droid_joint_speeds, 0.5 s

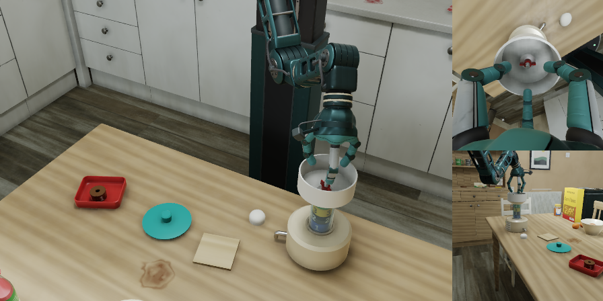R joints -53 32 96 -16 -90 -160, 407 383 280, 0 0 -100, -88 -47 0, 64, tips 0 -40 152, 35 20 153, -35 20 152. Torso joints 766. Camera 1231 670 1009, -64 -44 -63, -56 83 -1

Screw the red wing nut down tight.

[0.01, -0.09, -0.10, 0.02, 0.19, 0.02, 0.79, 0.000, 0.025, -0.004, -0.026, -0.016, -0.006, 0.025, -0.015, -0.006, 0.000]
